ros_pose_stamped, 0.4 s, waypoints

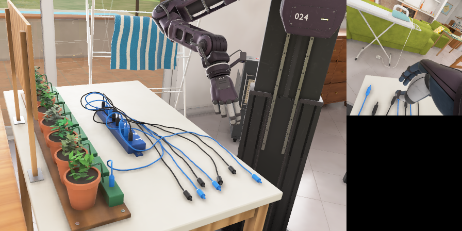R 334 -164 188, -14 27 -95, 95 31 -5, 18, tips 13 24 104, 20 55 105, 5 55 105, -9 33 56, -18 33 50. Base. Camera 1164 -142 536, -89 -20 -40, -26 96 9
pose: {position: {x: 0.3336, y: -0.1640, z: 0.1876}, orientation: {x: -0.582, y: -0.798, z: -0.072, w: 0.138}}
gripper: {position: 0.0184}
thumb: {thumb_x: 0.0128, thumb_y: 0.0239, thumb_z: 0.1042}
index: {index_x: 0.0198, index_y: 0.0549, index_z: 0.1052}
middle: {middle_x: 0.0055, middle_y: 0.0548, middle_z: 0.1054}
ring: {ring_x: -0.0086, ring_y: 0.0335, ring_z: 0.0556}
little: {little_x: -0.0180, little_y: 0.0326, little_z: 0.0499}
base: {forward: 0.0000, left: 0.0000, turn_left: 0.000}

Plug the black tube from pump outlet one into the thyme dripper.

pose: {position: {x: 0.2955, y: -0.1669, z: 0.1483}, orientation: {x: -0.771, y: -0.624, z: -0.054, w: 0.110}}
gripper: {position: 0.0186}
thumb: {thumb_x: 0.0127, thumb_y: 0.0242, thumb_z: 0.1041}
index: {index_x: 0.0199, index_y: 0.0556, index_z: 0.1050}
middle: {middle_x: 0.0054, middle_y: 0.0553, middle_z: 0.1051}
ring: {ring_x: -0.0087, ring_y: 0.0334, ring_z: 0.0556}
little: {little_x: -0.0173, little_y: 0.0329, little_z: 0.0498}
base: {forward: -0.0001, left: 0.0000, turn_left: 0.000}
